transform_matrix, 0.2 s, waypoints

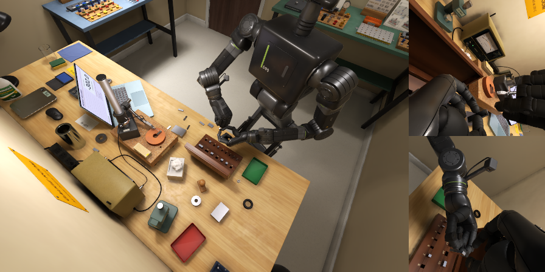R 338 -2 997, 18 5 -98, -17 99 2, 7, tips 15 31 124, 16 62 125, 6 43 74, -10 40 66, -22 39 60. L 336 -3 948, 28 -96 7, -90 -24 37, 0, tips 17 -35 106, 19 -55 108, 7 -45 62, -10 -42 56, -22 -42 51. Base. Camera 731 359 1712, -35 -41 -84, -81 59 4
right matrix: -0.970 -0.166 0.176 0.338 -0.159 0.986 0.051 -0.002 -0.182 0.022 -0.983 0.997; gripper: 0.007; thumb: 0.015 0.031 0.124; index: 0.016 0.062 0.125; middle: 0.006 0.043 0.074; ring: -0.010 0.040 0.066; little: -0.022 0.039 0.060
left matrix: 0.341 -0.896 0.283 0.336 0.169 -0.238 -0.956 -0.003 0.925 0.374 0.070 0.948; gripper: 0.000; thumb: 0.017 -0.035 0.106; index: 0.019 -0.055 0.108; middle: 0.007 -0.045 0.062; ring: -0.010 -0.042 0.056; little: -0.022 -0.042 0.051
base: 0.000 0.000 0.000

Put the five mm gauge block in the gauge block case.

right matrix: -0.970 -0.178 0.167 0.337 -0.166 0.983 0.083 -0.002 -0.179 0.053 -0.982 0.991; index: 0.015 0.063 0.125
left matrix: 0.341 -0.896 0.283 0.336 0.168 -0.238 -0.956 -0.003 0.925 0.374 0.069 0.948; thumb: 0.018 -0.042 0.103; index: 0.019 -0.049 0.105; ring: -0.010 -0.043 0.056
